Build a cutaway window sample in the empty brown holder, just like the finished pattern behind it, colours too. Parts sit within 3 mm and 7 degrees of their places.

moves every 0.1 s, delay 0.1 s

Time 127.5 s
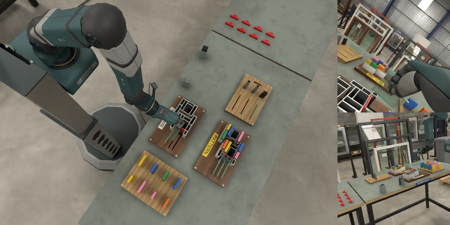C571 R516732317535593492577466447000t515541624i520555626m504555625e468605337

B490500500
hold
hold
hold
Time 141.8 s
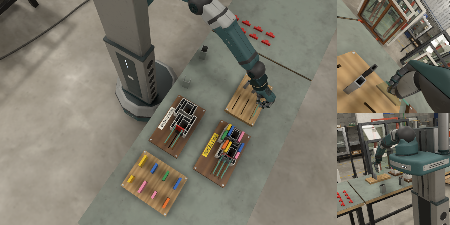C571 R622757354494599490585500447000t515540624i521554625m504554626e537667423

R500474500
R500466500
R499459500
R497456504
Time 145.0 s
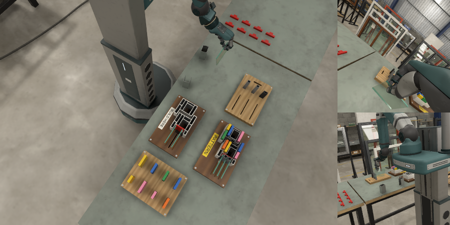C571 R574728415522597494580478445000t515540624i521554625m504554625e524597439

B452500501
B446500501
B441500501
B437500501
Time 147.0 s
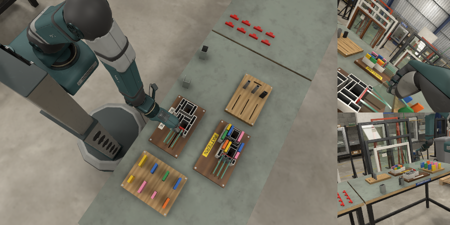C571 R513728314522597494581478445000t515540624i521554625m504554625e462597337

hold
hold
hold
hold
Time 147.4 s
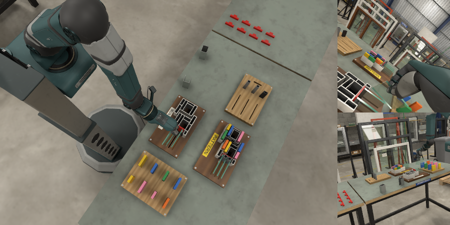C571 R512728312522597494581478446000t515540624i521554625m504554625e461597335

R501500500500500501500
R507501502501498505500
R512502503502496509500
R512504502502496509500
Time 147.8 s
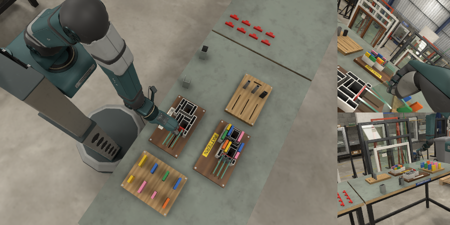C571 R513729312519598496582481447000t515540624i521554625m504554625e461596336

R509507501502497507500
R505512501501498504500
R502515501
R500514500
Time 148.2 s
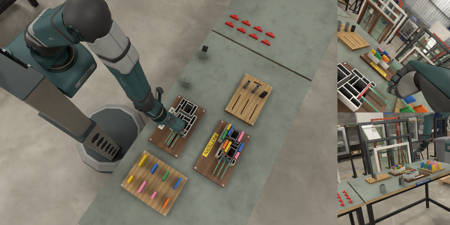C571 R516732313509600499586492450000t515540624i521554625m504554625e463598336

R500512500
R500511500
R500511500
R501507499
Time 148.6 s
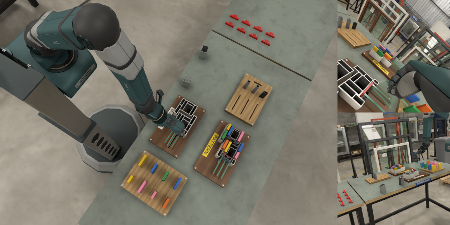C571 R516738313509600499586492450000t515540624i521554625m504554625e466603335

R502502498
R503499498
R504499498
R504500498
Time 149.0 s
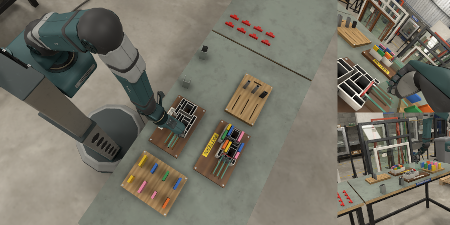C571 R517740313509600499586492450000t515540624i521554625m504554625e467605334

R503500498
R503499498
R503499497
R503500497
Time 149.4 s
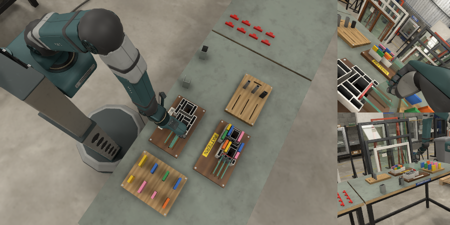C571 R519740312509600499586492450000t515540624i521554625m504554625e467605334

R503500498
R502500499
hold
R498500501
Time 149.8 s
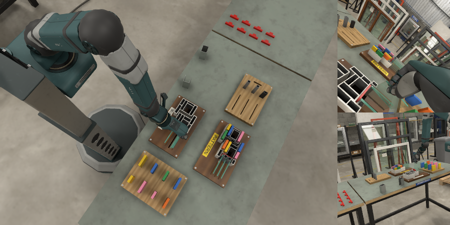C571 R520740311509600499586492450000t515540624i521554625m504554625e467605334

R497500502
R496500502
R496500502
R496500502
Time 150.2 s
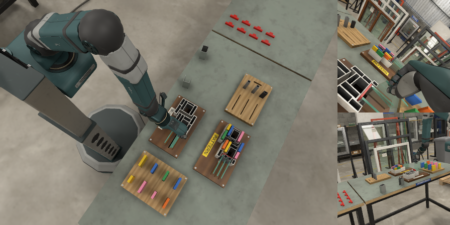C571 R519740312509600499586492450000t515540624i521554625m504554625e467605334

R497500502
R497500502
R496500502
R496500502
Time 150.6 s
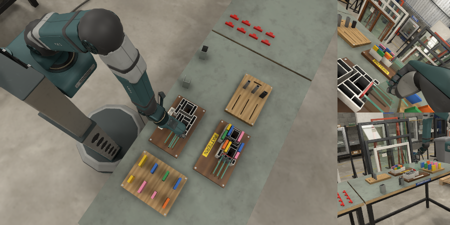C571 R518740312509600499586492450000t515540624i521554625m504554625e467605334

R497500502
R498500501
hold
hold
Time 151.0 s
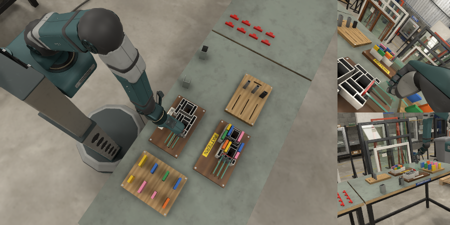C571 R516740313509600499586492450000t515540624i521554625m504554625e467605334

hold
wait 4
R495501500498502494500
R490502501496503488500
R489505502495503487500
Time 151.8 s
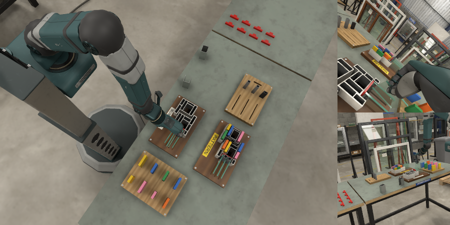C571 R515741313515599497585485449000t515540624i521554625m504554625e468606334

R491508502496502489500
R494514501498501494500
R498518500
R502516502500500499500
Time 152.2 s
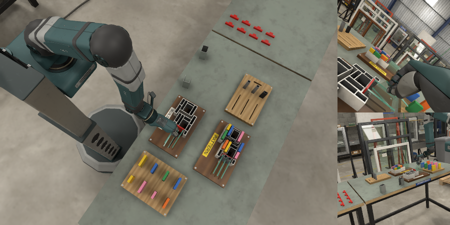C571 R512745314527596492581472448000t515540624i521554625m504554625e471614331

R504511505501500499500
R503506504501500499500
R501504502
R500503500
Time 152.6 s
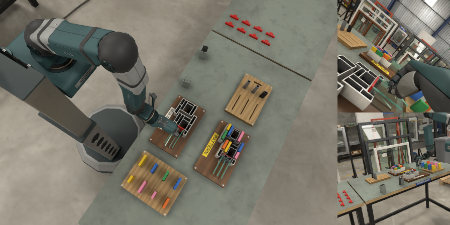C571 R514750315529596493580472448000t515540624i521554625m504554625e474619330

R500503500
R499502501501500501500
R499501502501500502500
R501500502501499505500
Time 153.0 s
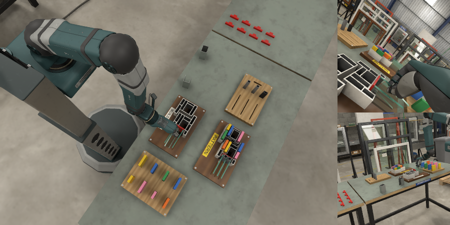C571 R514751315528596494581473447000t515540624i521554625m504554625e475620330

R503501501502498508500
R504501501503498510500
R504501500503498510500
R504501498502498508500
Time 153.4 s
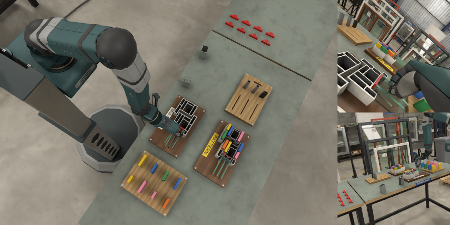C571 R514752316516599498585485449000t514540624i521554625m504554625e474617331

R505501497502499505500
R505501497501500503500
R505501496
R503502497
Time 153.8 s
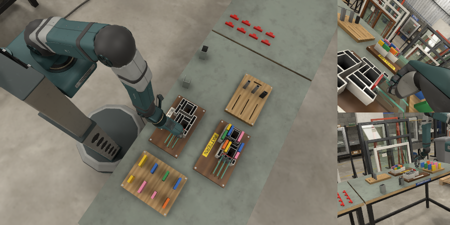C571 R517753315509600500586492450000t514540624i521554625m504554625e473615332

R502503498
R502505501
R502506503
R501504503
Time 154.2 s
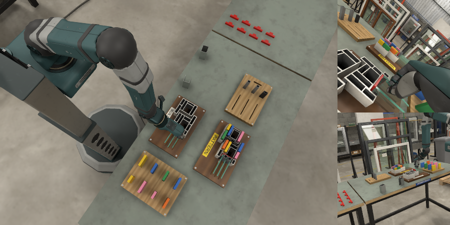C571 R517754315509600500586492450000t514540624i521554625m504554625e474617332

R500502501500500500500
hold
R500500500
Rt500509497i500494498m500497499
R500498500t500503499i500498499m500499500
R500495500501501500500t500499500i500501500m500501500
